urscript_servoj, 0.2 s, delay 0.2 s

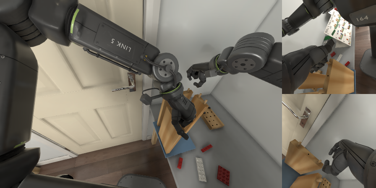R joints 102 60 -84 122 78 -71 40, 490 -171 1111, 3 -1 -100, 91 42 3, 10, tips 15 23 90, 15 55 91, 5 36 62, -9 34 53, -18 33 49. L joints 131 12 -117 115 -22 35 124, 307 -93 1078, -1 1 -100, 46 89 0, 0, tips 61 -72 58, 17 -35 53, 4 -34 53, -8 -31 49, -18 -31 46. Torso joints 729. Base. Camera 133 7 1398, 68 8 -73, 12 -99 0
servoj([1.7778, 1.0460, -1.4730, 2.1248, 1.3647, -1.2324, 0.7018]) # right
rq_move(224) # right
set_thumb([0.015, 0.023, 0.090]) # right
set_index([0.015, 0.055, 0.091]) # right
set_middle([0.005, 0.036, 0.062]) # right
set_ring([-0.009, 0.034, 0.053]) # right
set_little([-0.018, 0.033, 0.049]) # right
servoj([2.2778, 0.2143, -2.0363, 2.0048, -0.3916, 0.6149, 2.1602]) # left
rq_move(255) # left
set_thumb([0.061, -0.072, 0.058]) # left
set_index([0.017, -0.035, 0.053]) # left
set_middle([0.004, -0.034, 0.053]) # left
set_ring([-0.008, -0.031, 0.049]) # left
set_little([-0.018, -0.031, 0.046]) # left
set_torso([0.729])
set_base([0.000, 0.000, 0.0000])

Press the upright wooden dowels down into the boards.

servoj([1.7772, 1.0462, -1.4730, 2.1258, 1.3633, -1.2313, 0.7027]) # right
rq_move(222) # right
set_thumb([0.015, 0.024, 0.090]) # right
set_middle([0.005, 0.037, 0.062]) # right
set_ring([-0.009, 0.034, 0.055]) # right
servoj([2.2762, 0.2154, -2.0361, 2.0056, -0.3919, 0.6116, 2.1598]) # left
set_thumb([0.062, -0.072, 0.058]) # left
